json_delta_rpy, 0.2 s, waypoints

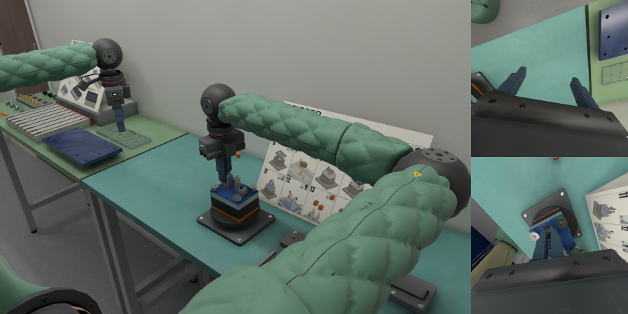R 746 72 980, 0 -1 -100, 86 -50 0, 7. L 785 460 1064, 0 0 -100, 71 71 0, 88. Camera 6 -388 1487, 77 44 -46, 47 -88 -5

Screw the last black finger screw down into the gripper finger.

{"right": {"position": {"x": 1.0, "y": -1.3, "z": 0.5}, "rotation": {"roll": -0.1, "pitch": 0.0, "yaw": -16.0}, "grip": 0.20}, "left": {"position": {"x": -0.2, "y": -0.1, "z": -0.1}}}
